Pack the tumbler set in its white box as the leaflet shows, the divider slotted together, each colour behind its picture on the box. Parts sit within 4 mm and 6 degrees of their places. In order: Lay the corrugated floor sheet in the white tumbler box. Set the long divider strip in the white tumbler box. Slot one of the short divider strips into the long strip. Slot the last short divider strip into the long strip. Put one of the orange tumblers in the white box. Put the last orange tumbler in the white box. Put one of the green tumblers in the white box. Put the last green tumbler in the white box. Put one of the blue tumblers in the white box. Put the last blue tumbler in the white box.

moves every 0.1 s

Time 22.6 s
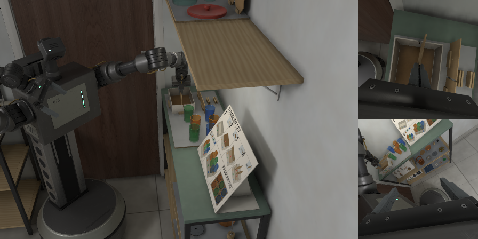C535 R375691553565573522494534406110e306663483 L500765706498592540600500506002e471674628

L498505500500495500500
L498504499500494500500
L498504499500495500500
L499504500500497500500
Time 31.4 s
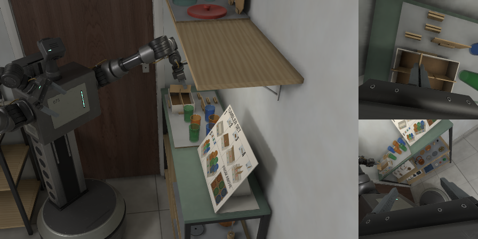C535 R375691553565573522494534406110e306663483 L507760707530595504514500401002e475669650

L502505501
L502505500500500499500
L501505500
L499504500500500498500
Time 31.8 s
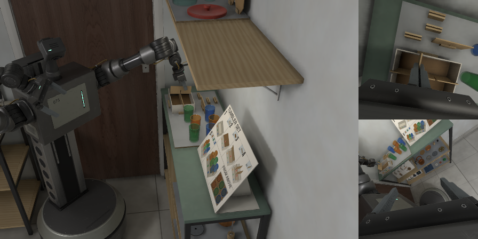C535 R375691553565573522494534406110e306663483 L508762707531595504514500401002e476670650

L499504500500500498500
L499504500500500497500
L499504500501500497500
L498504500501500496500
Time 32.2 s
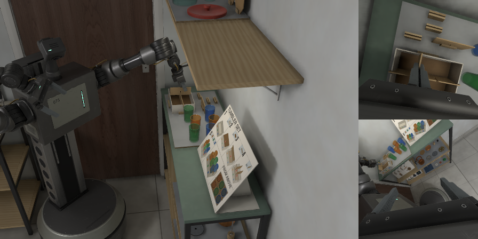C535 R375691553565573522494534406110e306663483 L507763707534594504514500401002e476671650

L498504500
L498505500500500497500
L500505500
L500506500
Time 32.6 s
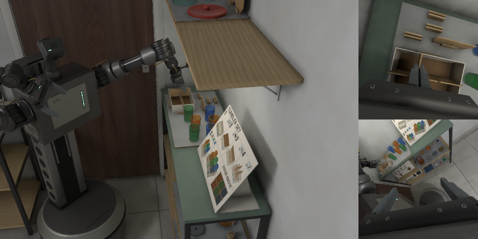C535 R375691553565573522494534406110e306663483 L507765707538592505514500401002e477672651

L500506500
L499506500
L499506500e501500502
L500506500
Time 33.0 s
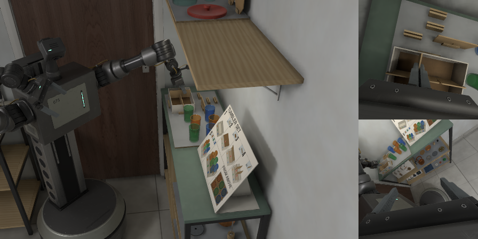C535 R375691553565573522494534406110e306663483 L507768707538592505514500401002e478674651

L500505500
L500505500
L500506500
L500506500
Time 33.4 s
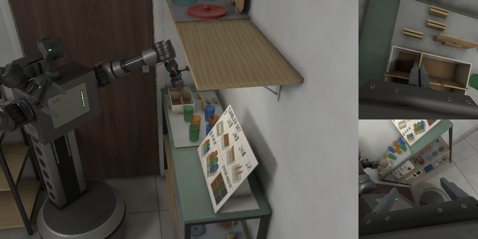C535 R375691553565573522494534406110e306663483 L507770707538592505514500401002e478675652

L500506500
L500506500
L500505500500500499528
L500503500
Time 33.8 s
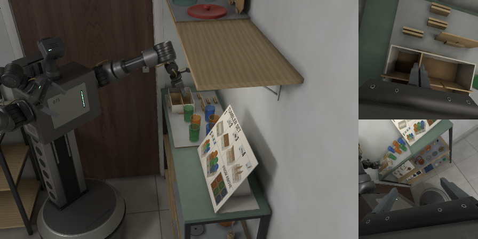C535 R375691553565573522494534406110e306663483 L507773707539592505514500401006e479677652

L499501500500500500500
hold
hold
hold
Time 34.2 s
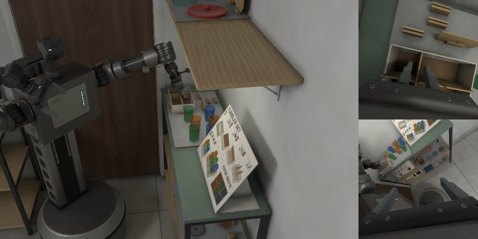C535 R375691553565573522494534406110e306663483 L507773707539592505514500401030e479677652

L497491499
L493482499
L494479497500497500500
L498482496500492500500
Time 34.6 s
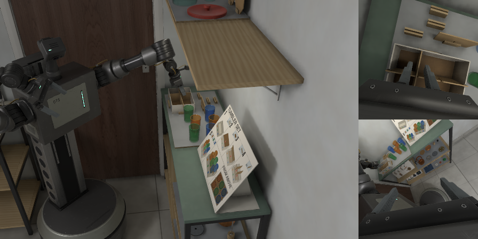C535 R375691553565573522494534406110e306663483 L505768707539592506515500401030e477673651

L507488493500485500500
L515493491500478500500
L520496488500472500500
L520496487500470500500
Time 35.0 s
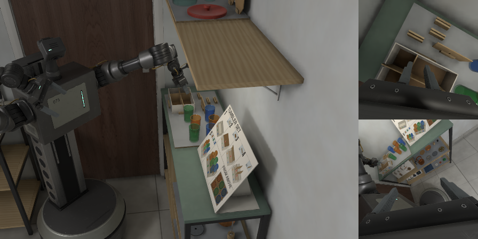C535 R375691553565573522494534406110e306663483 L510764704535592516543500410030e475674638

L521496486500469500500
L521496487500468500500
L520496487500468500500e494507480
L520497487500468500500e495502488
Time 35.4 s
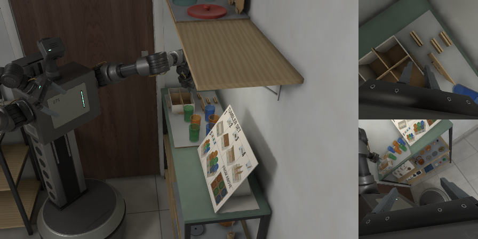C535 R375691553565573522494534406110e306663483 L518762698524592530578500437030e472679626

L520496487500469500500
L520496485500469500500
L520497485500469500500
L520497486500469500500
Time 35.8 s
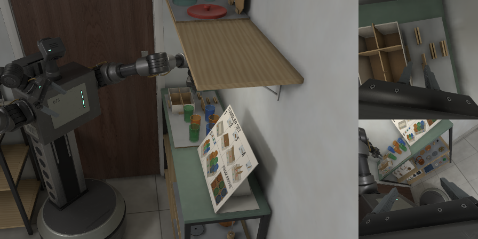C535 R375691553565573522494534406110e306663483 L526761692509592538597500477030e473679626

L517498488500472500500
L514500490500477499500
L509505495500484499500
L505508499500490500500
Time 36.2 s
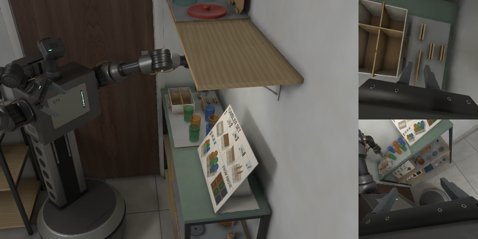C535 R375691553565573522494534406110e306663483 L532761688497592539600500510030e476679634

L502508501
L501505501
L500502501
hold
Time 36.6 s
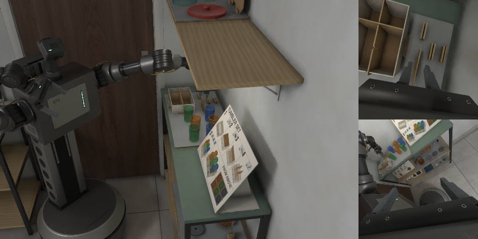C535 R375691553565573522494534406110e306663483 L533763688495592539599500514030e477680636

hold
hold
L499508503
L499515507
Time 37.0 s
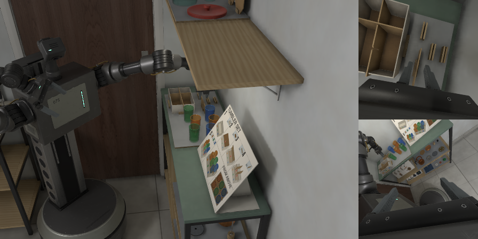C535 R375691553565573522494534406110e306663483 L533764689495592539599500514030e477681636

L498522510
L499524511
L499520509
L499512506
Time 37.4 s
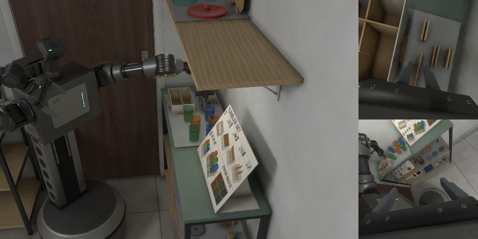C535 R375691553565573522494534406110e306663483 L532774693495592539599500514030e480687638

L499505502499500500500
hold
hold
L500500500500500500470
hold
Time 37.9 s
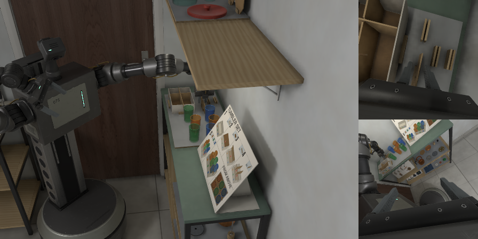C535 R375691553565573522494534406110e306663483 L532775693494592538599500514030e480687638

hold
L500500500
hold
hold
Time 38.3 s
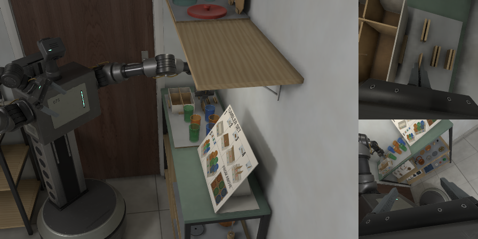C535 R375691553565573522494534406110e306663483 L532775693494592538599500514002e480687638

hold
hold
L500490500
L500478500
L500465500
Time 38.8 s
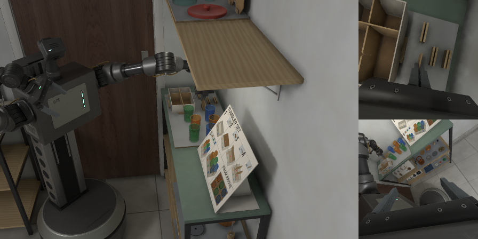C535 R375691553565573522494534406110e306663483 L532771693495592538599500514002e479685638

L498461500
L497467500500505500500
L495477501500512501500
L491487500499520501500
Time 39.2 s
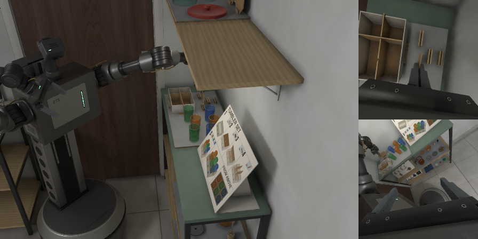C535 R375691553565573522494534406110e306663483 L531757693498593538600501502002e476677637

L487493500499526501500
L484497499499530501500
L483499499499532502500
L484500499498533502500
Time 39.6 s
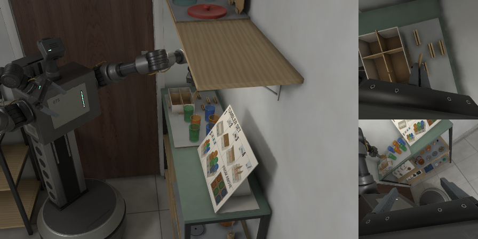C535 R375691553565573522494534406110e306663483 L525756693511593535594502466002e472676627

L484500499498533502500
L483500499498533501500
L483500498498533501500
L483501498498533501500
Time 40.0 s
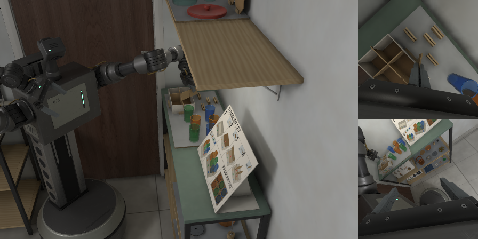C535 R375691553565573522494534406110e306663483 L517756692524594522563502423002e470674625

L483501498498533502500
L484501498498530502500e500487517
L485500499498527501500
L488501499498521501500
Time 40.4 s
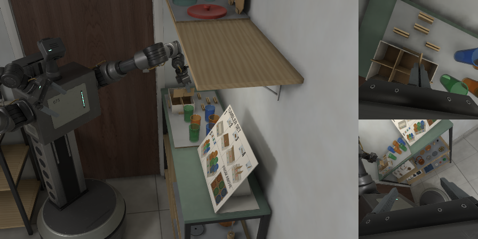C535 R375691553565573522494534406110e306663483 L511756692529595509527500404002e470670631

L491501499499515501500
L495503499500509501500
L497503499500506500500
L498504499
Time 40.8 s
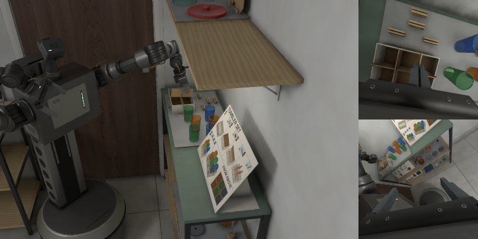C535 R375691553565573522494534406110e306663483 L509757691530595504515500401002e471669634

L499503500
hold
L500500500500501500500
L500500500
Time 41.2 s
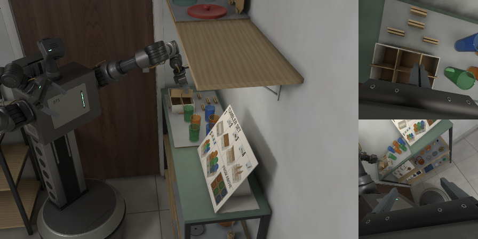C535 R375691553565573522494534406110e306663483 L509758691530595504514500401002e471669634

hold
hold
L500502500
L500504499
L500505499500501500500
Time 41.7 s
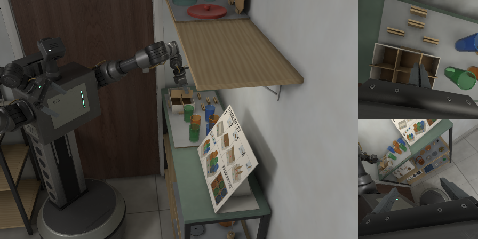C535 R375691553565573522494534406110e306663483 L509759691530595504514500401002e471670634

L500505500
L501505500
L501505500
L501505500
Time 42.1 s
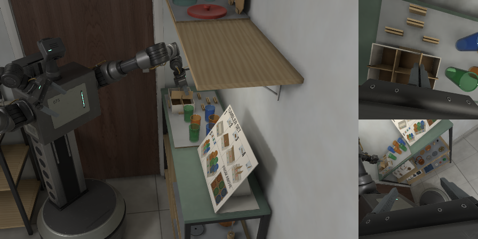C535 R375691553565573522494534406110e306663483 L509761691530595504513500401002e472671635

L501504501500500499500
L500504500500500498500
L499504500500500497500
L499504500501500497500
